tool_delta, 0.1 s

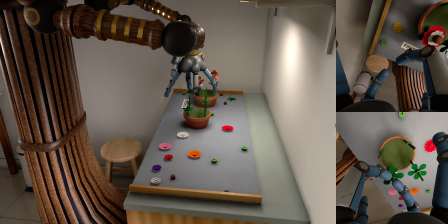R 97 487 1310, 0 100 -1, 21 -1 -98, 8, tips 0 -14 162, 122 0 174, 0 13 162, -122 0 175. L 82 498 1707, -1 100 -1, 87 0 -50, 31, tips 0 26 163, 146 0 157, 0 -25 163, -146 0 157. Base. Camera 1511, -1 41 91, 100 3 0

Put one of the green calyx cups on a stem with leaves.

R503460507500501492492t500502499i500500500m500497498r500500499 L519488534499501483501t500500500i500500500m500500500r500500500 B500500500
